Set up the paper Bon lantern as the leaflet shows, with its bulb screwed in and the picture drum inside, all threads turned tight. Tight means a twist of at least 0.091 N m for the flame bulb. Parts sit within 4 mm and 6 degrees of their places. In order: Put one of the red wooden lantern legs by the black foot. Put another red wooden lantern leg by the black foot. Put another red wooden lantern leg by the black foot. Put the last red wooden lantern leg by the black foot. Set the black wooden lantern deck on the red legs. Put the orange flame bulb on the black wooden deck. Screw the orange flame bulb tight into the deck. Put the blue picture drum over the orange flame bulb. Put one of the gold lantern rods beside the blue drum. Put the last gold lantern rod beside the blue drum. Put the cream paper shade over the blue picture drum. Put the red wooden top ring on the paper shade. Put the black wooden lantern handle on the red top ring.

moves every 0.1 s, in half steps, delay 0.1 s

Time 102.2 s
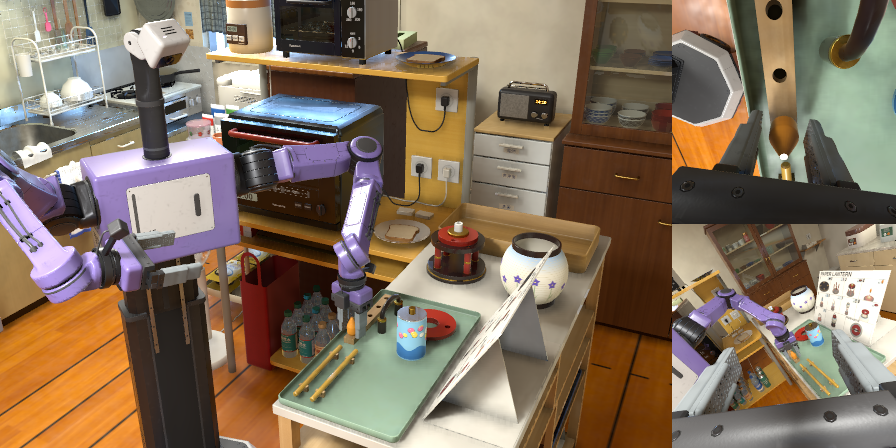C524 R431642534577515562558524422094e335611561 L506744626500600500573500431029e515655702

L499500501500500500490
L499500501500500500490
L500500500500500500490
L500500500
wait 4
L500484500
L501464501
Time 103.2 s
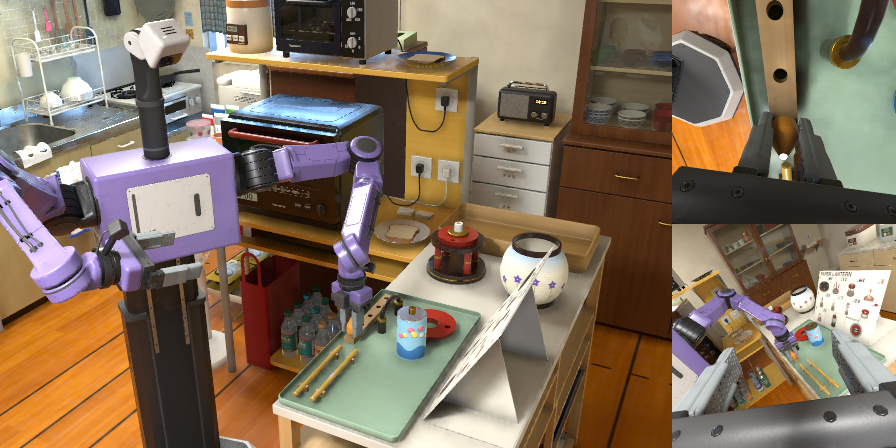C524 R431642534577515562558524422094e335611561 L506744626500600500573500431025e515655702

L506436505500498500500
L513420515500496500500
L532416539500490500500
L553426561501484499500
L569444582501480499500
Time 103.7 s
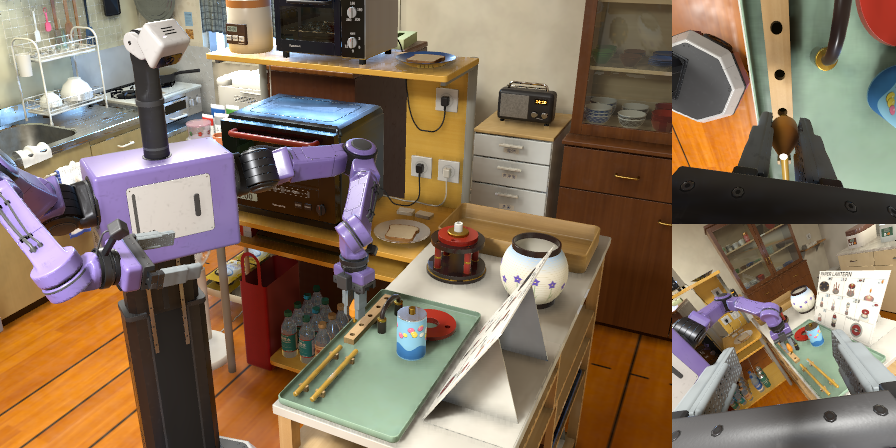C524 R431642534577515562558524422094e335611561 L508730629500600499574499433025e511660712

L580460591503478500500
L583470596503476500500
L583472596503476500500e449514554
L583472596503476500500
L583472596503476500500
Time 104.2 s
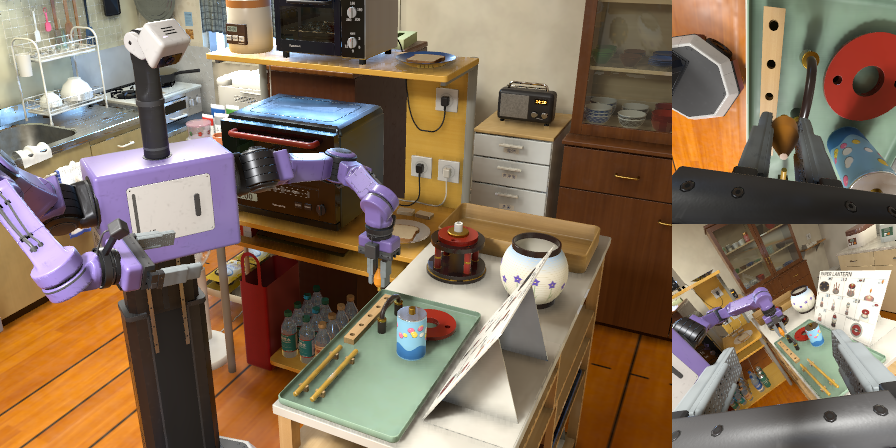C524 R431642534577515562558524422094e335611561 L525720648500600499584499446025e498670728

L586472596501476499500
L584474595501476499500
L584472595501476499500
L583472596503476500500
L584472598503476500500
